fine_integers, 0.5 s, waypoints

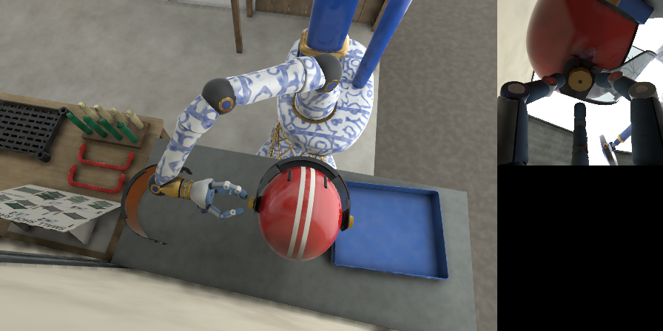R 473 -179 207, 1 100 -1, -99 2 11, 45, tips 0 -30 147, 27 15 147, -27 15 147. Base. Camera 664 -81 1012, -35 -11 -93, -20 98 -4
47267,-17902,20686,-11529,13054,12721,4489,0,-3022,14673,2657,1511,14653,-2658,1506,14653,0,0,0

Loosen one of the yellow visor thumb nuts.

47287,-15727,20542,-9402,15457,15633,4530,0,-2934,14610,2687,1541,14711,-2687,1538,14711,18,-7,2
